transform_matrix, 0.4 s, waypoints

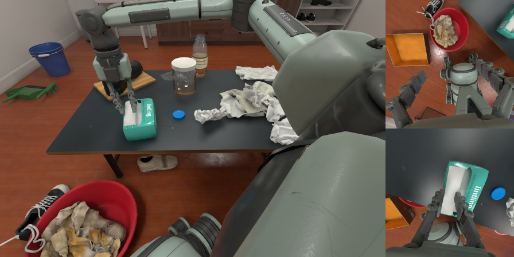R 588 -228 84, 0 0 -100, -55 -83 0, 26. L 470 101 288, 0 0 -100, 9 -100 0, 116. Camera 125 -58 427, 49 -51 -71, -72 -70 0
right matrix: 0.832 -0.554 -0.002 0.588 -0.554 -0.832 0.001 -0.228 -0.002 0.001 -1.000 0.084; gripper: 0.026
left matrix: 0.995 0.095 -0.001 0.470 0.095 -0.995 -0.005 0.101 -0.001 0.005 -1.000 0.288; gripper: 0.116

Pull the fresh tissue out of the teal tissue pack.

right matrix: 0.833 -0.554 -0.001 0.589 -0.554 -0.833 0.002 -0.228 -0.002 -0.001 -1.000 0.081
left matrix: 0.995 0.095 -0.001 0.470 0.095 -0.995 -0.004 0.101 -0.001 0.004 -1.000 0.288
